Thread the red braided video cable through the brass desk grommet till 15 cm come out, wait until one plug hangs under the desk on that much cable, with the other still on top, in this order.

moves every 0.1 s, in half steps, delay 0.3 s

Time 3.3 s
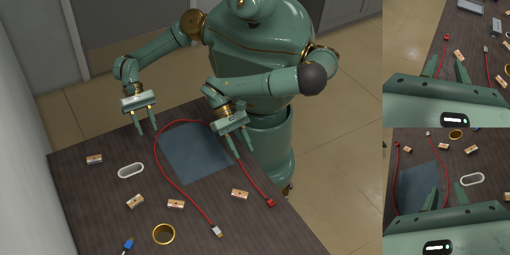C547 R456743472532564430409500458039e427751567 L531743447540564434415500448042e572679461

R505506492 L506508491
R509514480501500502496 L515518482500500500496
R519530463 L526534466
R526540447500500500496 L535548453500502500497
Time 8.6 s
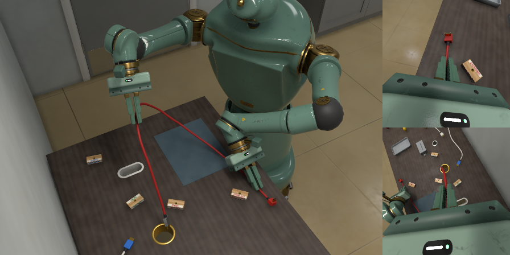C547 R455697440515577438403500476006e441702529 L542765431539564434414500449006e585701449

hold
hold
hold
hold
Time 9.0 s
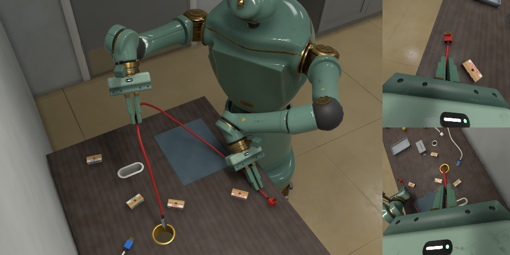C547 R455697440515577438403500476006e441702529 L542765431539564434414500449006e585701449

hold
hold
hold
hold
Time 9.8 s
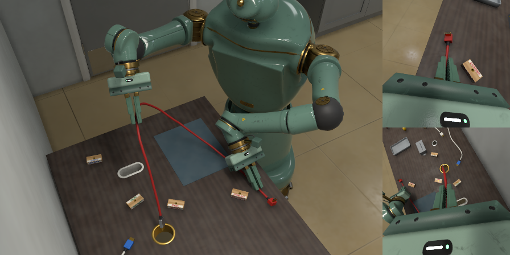C547 R455697440515577438403500476006e441702529 L542765431539564434414500449006e585701449

R498502504
R496506505
R496510505
R498512504
R499512503
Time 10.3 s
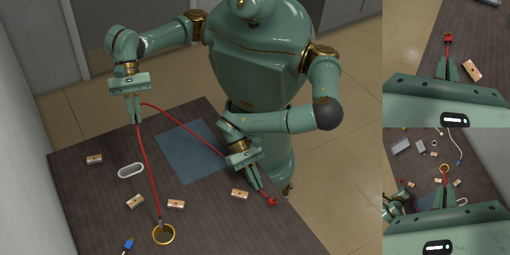C547 R455697440515577437403500476006e440702529 L542765431539564434414500449006e585701449

R500514500
R500514500
R502514499
R502516499
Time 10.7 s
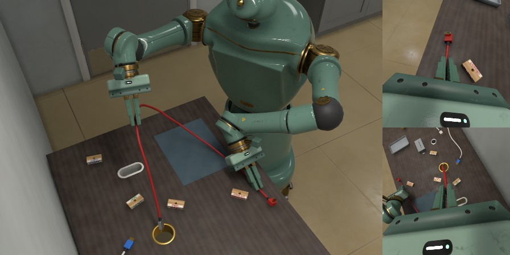C547 R454699441515577437403500476006e439705530 L542765431539564434414500449006e585701449

R502516499
R502516499
R502518496
R503520493
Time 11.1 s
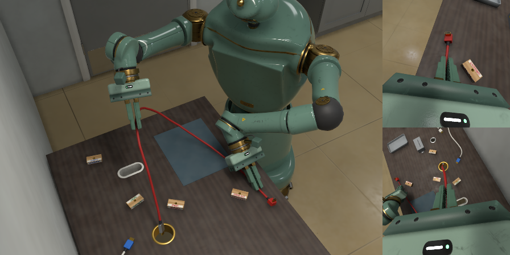C547 R454703440515577437403500476006e438707530 L542765431539564434414500449006e585701449

R503520493
R503520493
R504524491
R506526487
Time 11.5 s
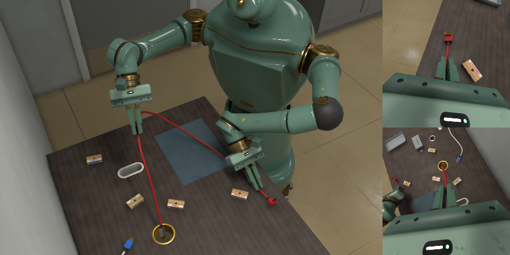C547 R454708439515577437403500476006e438710530 L542765431539564434414500449006e585701449

R505528485
R506530482
R507534481
R508538479
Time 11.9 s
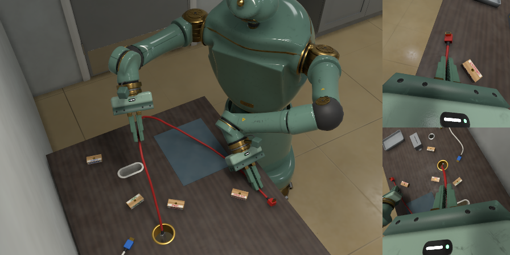C547 R455713437515577438403500476006e439713529 L542765431539564434414500449006e585701449

R510542478e509516492
R512544474
R512546474
R512548474
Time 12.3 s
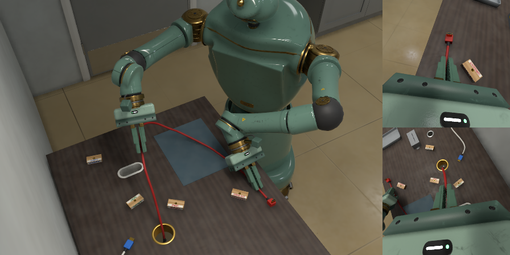C547 R457721432515577438403500476006e441718527 L542765431539564434414500449006e585701449

R512548477
R513548476
R512548474
R512546474
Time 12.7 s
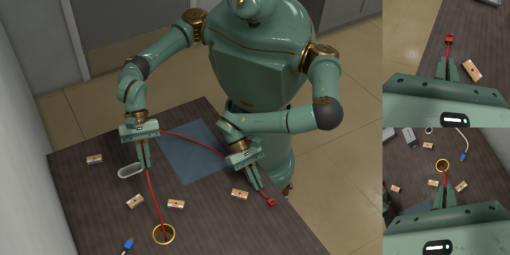C547 R459730427515577438403500476006e444722525 L542765431539564434414500449006e585701449

R513544476
R513542476
R511538472497500499500
R512536469
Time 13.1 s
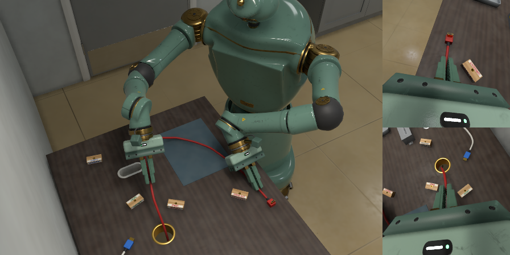C547 R461742420515577438403500476006e448727522 L542765431539564434414500449006e585701449

R510530470497500499500
R510526470496500500500
R510524473
R509520476497502499500
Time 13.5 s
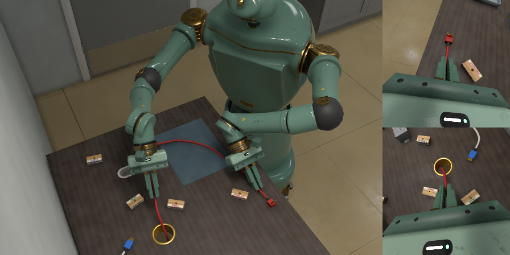C547 R464751414516576437403500476006e454729518 L542765431539564434414500449006e585701449

R507514481
R504508488497500499500
R501502495
hold
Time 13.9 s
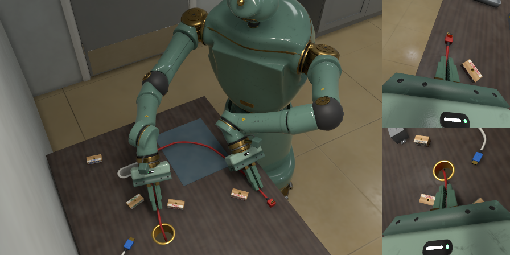C547 R466756409516575436403500476006e461729514 L542765431539564434414500449006e585701449

hold
hold
hold
R500498500500500500519
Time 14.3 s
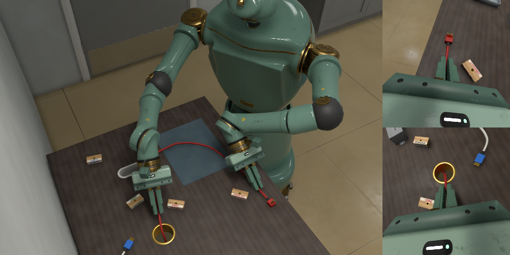C547 R467758406516574435403500476006e463729513 L542765431539564434414500449006e585701449

hold
hold
hold
R501498502500500500503
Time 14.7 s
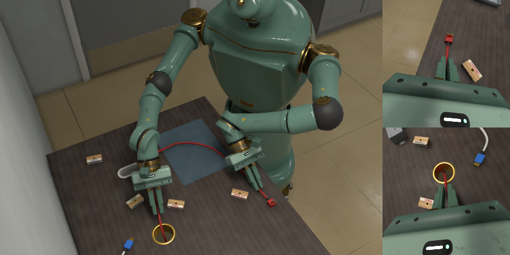C547 R466758406516575435403500476022e463729513 L542765431539564434414500449006e585701449

R499488503
R499474505500500500507
R498454508
R497436514498500501510
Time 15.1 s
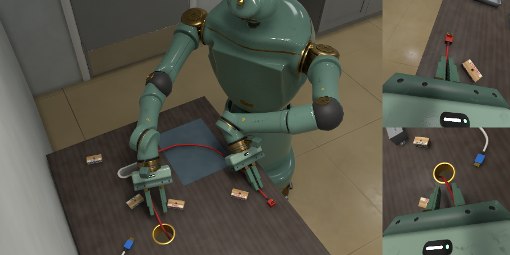C547 R467758406516574435403501476028e463729513 L542765431539564434414500449006e585701449

R494426525497500499500
R491420538495500499511
R486420555492500498500
R485420568489500497511
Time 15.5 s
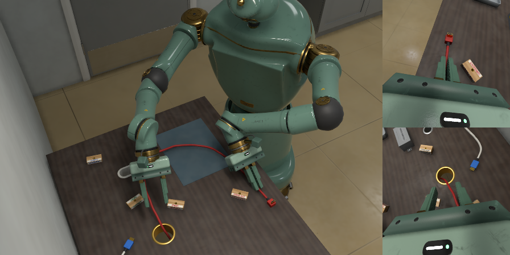C547 R466747409516574434403500476045e460726514 L542765431539564434414500449006e585701449

R484426570488500496500
R485434565488498496503
R488450549
R493468530496500498500
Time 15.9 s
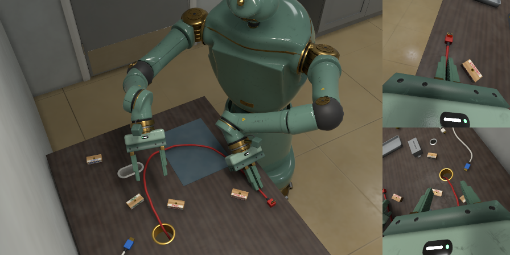C547 R463730421516569429403499477067e446725523 L542765431539564434414500449006e585701449

R499484514
hold
hold
R500500500
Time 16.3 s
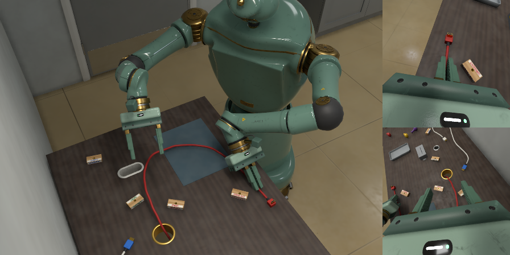C547 R461721430518564426403500477070e438724531 L542765431539564434414500449006e585701449

hold
hold
L501500502500500500519
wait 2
L499500498
